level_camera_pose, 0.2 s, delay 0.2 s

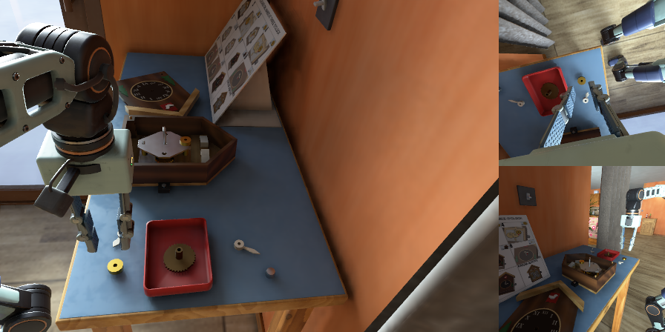R -159 448 314, 0 100 -1, -98 0 -19, 34. Camera 540, 9 66 75, 99 -13 0
R460612328500600499402500481034

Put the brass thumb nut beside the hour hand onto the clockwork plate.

R460621328499600499405499469034
